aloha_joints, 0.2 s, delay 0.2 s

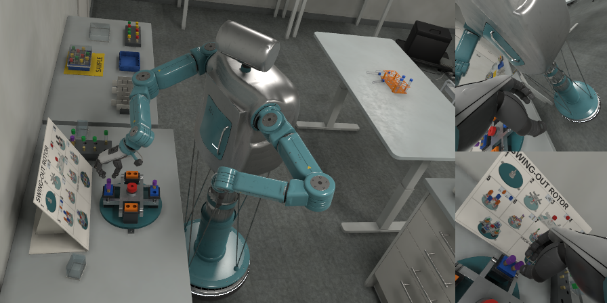R joints 78 1 -89 74 37 -92 98, 546 2 153, 2 -2 -100, 91 -42 2, 21, tips 15 29 124, 21 64 125, 4 65 125. L joints 54 89 -63 133 117 -69 -76, 240 275 203, 0 0 -100, 36 93 0, 53, tips 15 -13 124, 21 -81 125, 4 -81 125. Torso joints 404. Base. Camera 894 1137 1329, -46 -61 -64, -87 47 18
[0.950, 1.546, -1.105, 2.319, 2.044, -1.201, -1.324, 0.55, 0.015, -0.013, 0.124, 0.021, -0.081, 0.125, 0.004, -0.081, 0.125, 1.354, 0.025, -1.555, 1.287, 0.639, -1.611, 1.709, 0.21, 0.015, 0.029, 0.124, 0.021, 0.064, 0.125, 0.004, 0.065, 0.125, 0.404, 0.000, 0.000, 0.000]

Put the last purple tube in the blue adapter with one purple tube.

[0.950, 1.546, -1.106, 2.318, 2.043, -1.200, -1.325, 0.55, 0.015, -0.012, 0.124, 0.022, -0.081, 0.125, 0.004, -0.082, 0.125, 1.414, 0.372, -1.514, 1.625, 0.710, -1.548, 1.543, 0.28, 0.015, 0.026, 0.124, 0.021, 0.068, 0.125, 0.004, 0.068, 0.125, 0.405, 0.000, 0.000, 0.000]
